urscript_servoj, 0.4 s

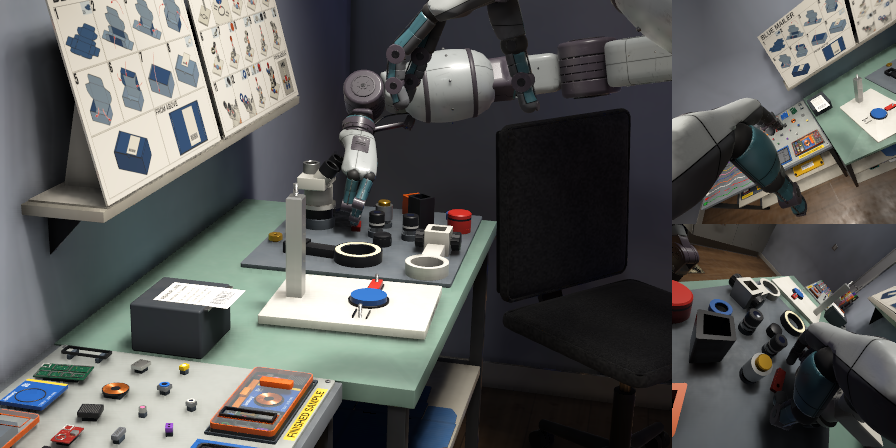R joints 100 44 -77 58 118 -75 -97, 851 -329 28, 13 6 -99, -15 99 4, 33, tips 23 21 138, 23 96 140, 9 54 93. L joints 95 87 -34 123 85 -87 35, 567 445 426, 0 0 -100, -100 0 0, 119, tips 22 14 152, 30 -130 154, 6 -130 154. Torso joints 410. Base. Camera 436 1715 662, 21 -93 -30, -98 -22 1
servoj([1.7389, 0.7657, -1.3353, 1.0090, 2.0672, -1.3067, -1.6871]) # right
rq_move(183) # right
set_thumb([0.023, 0.021, 0.138]) # right
set_index([0.023, 0.096, 0.140]) # right
set_middle([0.009, 0.054, 0.093]) # right
servoj([1.6650, 1.5241, -0.6009, 2.1511, 1.4860, -1.5118, 0.6074]) # left
rq_move(0) # left
set_thumb([0.022, 0.014, 0.152]) # left
set_index([0.030, -0.130, 0.154]) # left
set_middle([0.006, -0.130, 0.154]) # left
set_torso([0.410])
set_base([0.000, 0.000, 0.0000])

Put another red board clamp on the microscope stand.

servoj([1.7279, 0.7577, -1.3318, 0.9935, 2.0641, -1.3036, -1.6993]) # right
rq_move(184) # right
set_index([0.023, 0.096, 0.139]) # right
set_middle([0.008, 0.054, 0.093]) # right
set_base([0.000, 0.000, -0.0003])
